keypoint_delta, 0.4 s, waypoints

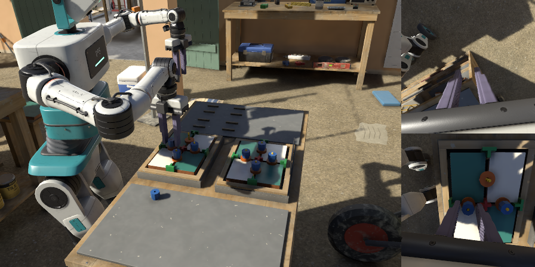R -125 590 1028, 0 100 1, 89 0 -45, 36. L -116 533 1563, 0 100 0, 63 0 78, 29. Camera 659, -2 48 88, 100 4 0

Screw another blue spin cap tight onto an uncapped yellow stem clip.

R501499500498500450499500548 L500500500500500500500500500
